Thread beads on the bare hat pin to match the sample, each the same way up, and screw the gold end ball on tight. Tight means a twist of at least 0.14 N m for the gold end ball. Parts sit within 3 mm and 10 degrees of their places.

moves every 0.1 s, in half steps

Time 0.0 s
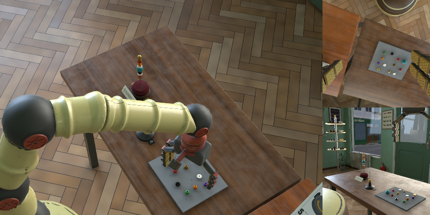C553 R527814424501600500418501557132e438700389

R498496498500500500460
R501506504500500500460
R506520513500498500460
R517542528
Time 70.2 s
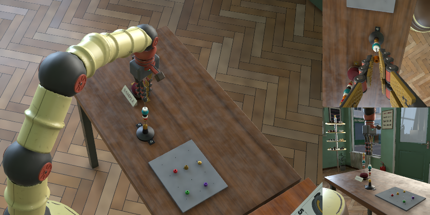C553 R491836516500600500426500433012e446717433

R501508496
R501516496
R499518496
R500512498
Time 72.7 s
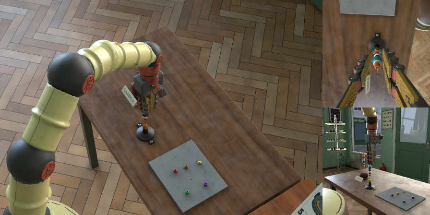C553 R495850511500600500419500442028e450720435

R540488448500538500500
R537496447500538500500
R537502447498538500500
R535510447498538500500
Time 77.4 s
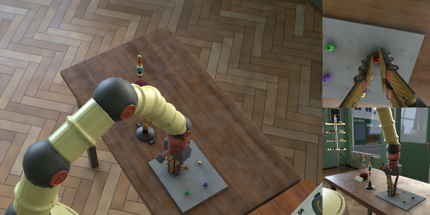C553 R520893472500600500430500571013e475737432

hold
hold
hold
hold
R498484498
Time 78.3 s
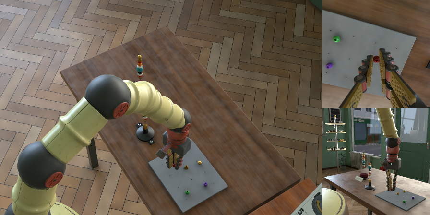C553 R519882473501600500420501560012e471732429

R487424518500462502500
R482426523500462502500
R480428528500462502500
R479428530500462500500
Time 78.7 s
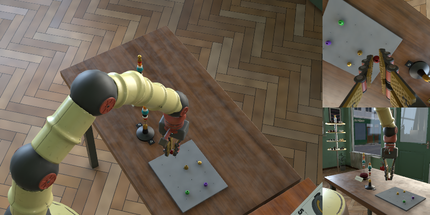C553 R516867479500600500407500536012e464724426

R477432532500462500500
R474432537500462500500
R472436539500462502500
R471438542500462502500
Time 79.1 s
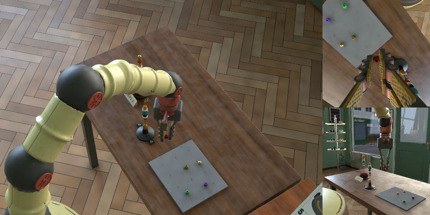C553 R510854487500600500400500509012e457718425

R471442544500462500500
R467446546500462500500
R466448549500464502500
R464452551500464502500
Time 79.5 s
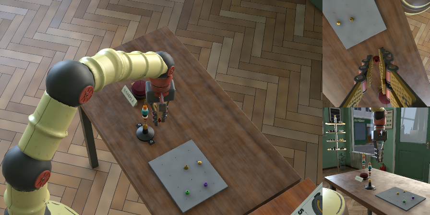C553 R503843497500600500402500482012e451716426

R465458553500462502500
R463464557502462500500
R461470557502462500500
R462478551500462500500
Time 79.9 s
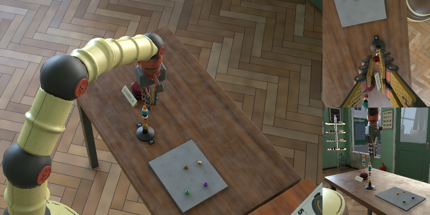C553 R495837509501600500410500455012e447715430

R469484544500462502500
R479492530502462502500
R489496518502466502500
R495496505502478500500
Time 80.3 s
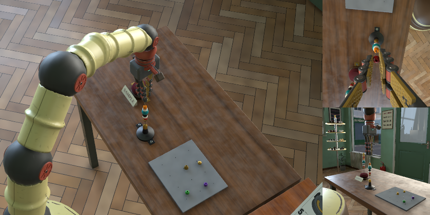C553 R491836516500600500425500434012e446717433

R498496500
hold
hold
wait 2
R501498494
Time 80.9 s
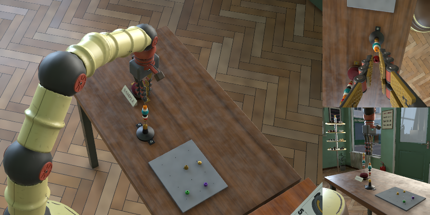C553 R491836516501600500426500433012e446717434

R503498493
hold
hold
hold
R499506496
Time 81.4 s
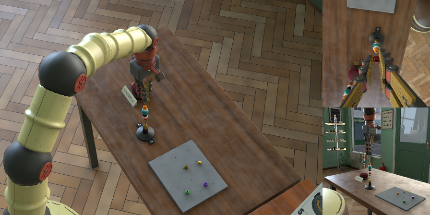C553 R491836516501600500426500433012e446717433

R499516496
R499520496
R500514498
R502510498
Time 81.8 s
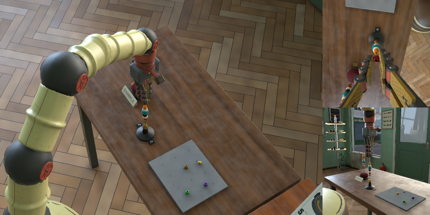C553 R491840516500600500426500433012e447718435

R501508496
R501512496
R502518498
R502526498
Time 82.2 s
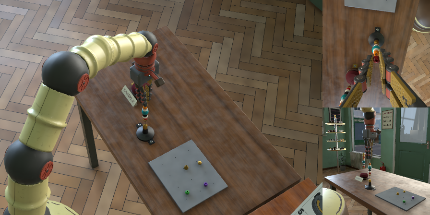C553 R491843516500600500426500433012e447719436

R502530498
R502522498
R502512498500500500517
hold
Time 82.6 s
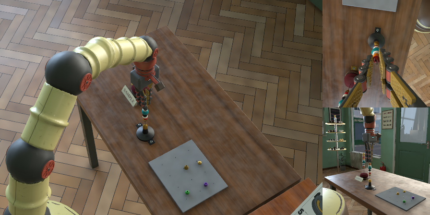C553 R491848516500600500426500433012e449721438

hold
hold
hold
hold
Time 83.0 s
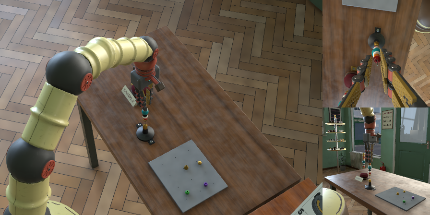C553 R491849516500600500426500433021e449721438

hold
hold
hold
hold
R508498486
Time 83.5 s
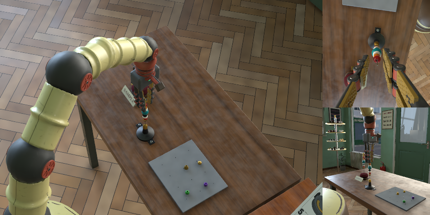C553 R491849516500600500426500433029e449721438

R518500477500498500500
R530506464500486500500
R541512454502472500500
R546522449502464500500
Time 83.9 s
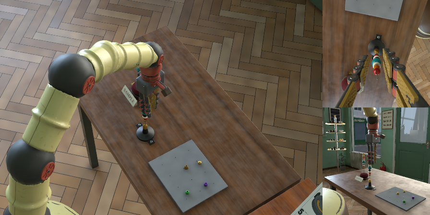C553 R497850510500600500433500426029e451721435

R546528449500464500500
R544534450500464500500
R544536452500464500500
R544538452500464500500
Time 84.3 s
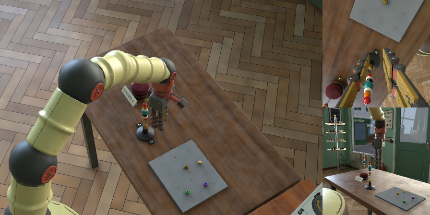C553 R507858500500600500455500411029e457723433

R545542454500466498500
R543544454500466498500
R541544456500464498500
R541542456500464500500
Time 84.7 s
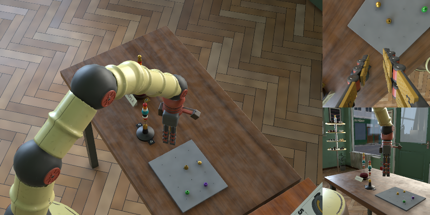C553 R516867491500600500479500402029e464727432

R541544456500464500500
R541546456500464498500
R541544458502464498500
R536540461502466498500
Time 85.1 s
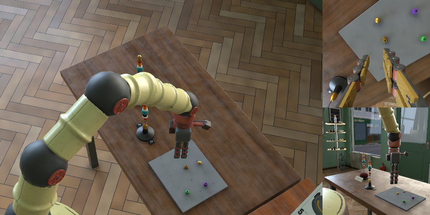C553 R525878482499600500506500400029e472732431

R531534466500466498500
R520524474500464500500
R514514485500466500500
R507504493500480498500
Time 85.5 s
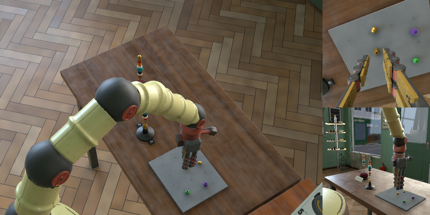C553 R530884477499600500530500405029e477736431

R499500496500492498500
hold
hold
hold
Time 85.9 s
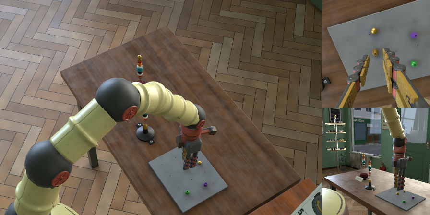C553 R531884477500600500534500406029e477736431

hold
R498496500
R496496501
R496496501
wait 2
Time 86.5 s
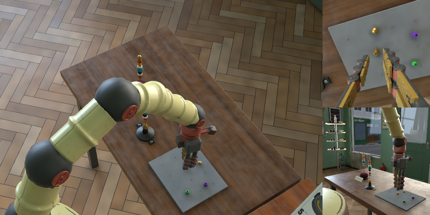C553 R530884477500600500534500406029e477736431

R500514500
R500534502
R498542500
R498534500
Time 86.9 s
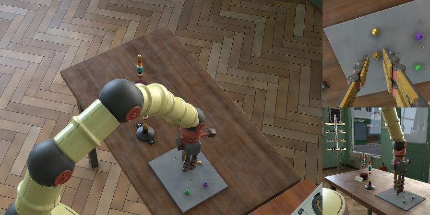C553 R530890477500600500534500406029e479740433

R498522498
R498512498
R498504498
R498500498
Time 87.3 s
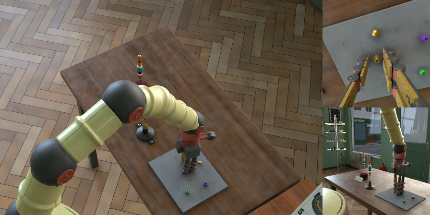C553 R530894477500600500534500406029e480742434

R498498498500500500497
R498498498500500500490
hold
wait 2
R498498498500500500472
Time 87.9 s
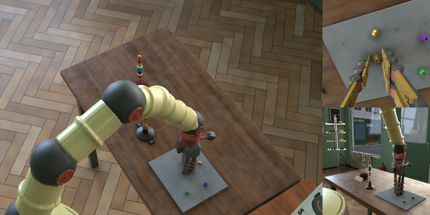C553 R530894477500600500534500406021e480742434

hold
hold
hold
hold
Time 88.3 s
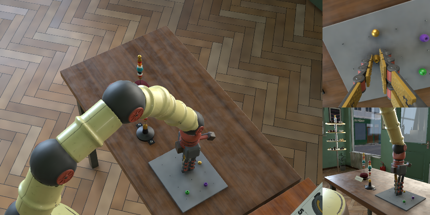C553 R530894477500600500534500406014e480742434

hold
hold
hold
R498480500
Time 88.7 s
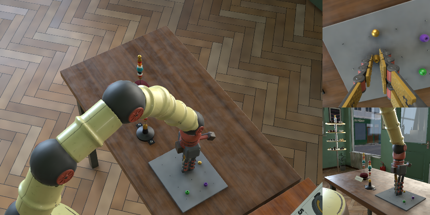C553 R530894477500600500534500406014e480742434

R496462501500502500500
R491436506500516500500
R484420511500528500500
R479408520500534500500
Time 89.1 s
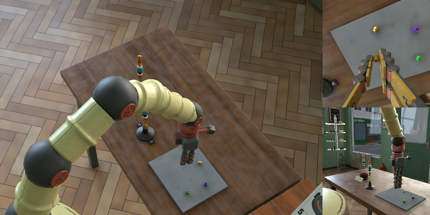C553 R528880479501600500521500402014e475735431

R472406525500536502500
R467408532500536502500
R462412537498536502500
R457416542498536500500
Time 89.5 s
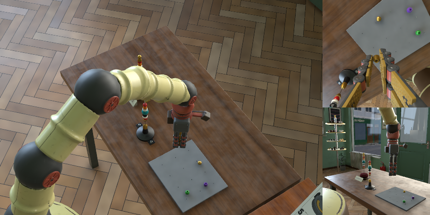C553 R521862486500600500495500400014e466725428

R453420545500536500500
R449424547500536502500
R448428550500536502500
R444436552500536502500
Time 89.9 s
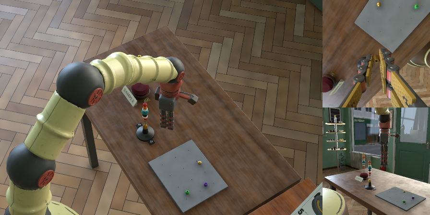C553 R511847496501600500469500405014e456719428

R441440557500536502500
R437450560500536502500
R438458562500536500500
R441470557500536500500
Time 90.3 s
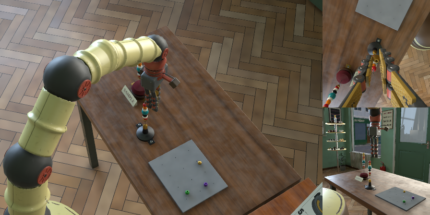C553 R498838509501600500445500417014e449716430

R447480548500534502500
R463490533500534502500
R479494518500534502500
R491496508502522502500
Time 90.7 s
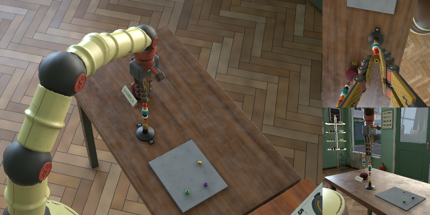C553 R490836516500600499426500432014e446717434

R498496500
hold
hold
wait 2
R501496496
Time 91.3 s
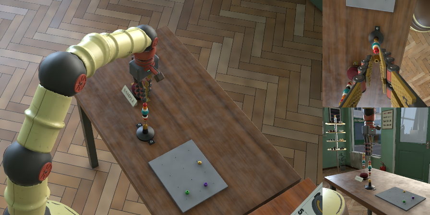C553 R490836516500600500426500433014e446717434

R503496495
hold
hold
hold
R499508496
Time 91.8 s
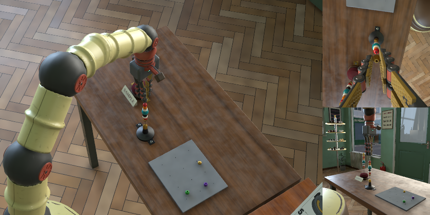C553 R491836516500600500426500433014e446717434

R501518496
R501518496
R502512498
R499510496
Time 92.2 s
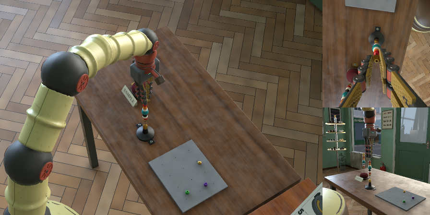C553 R491840516500600500426500433014e447718435

R499512496
R499516496
R500520498
R502516498
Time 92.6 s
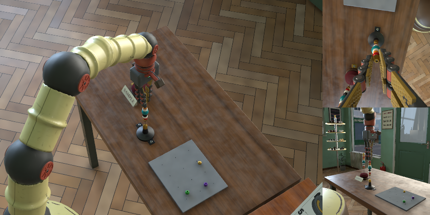C553 R491845516500600500426500433014e448720436

R502510498500500500516
hold
hold
hold
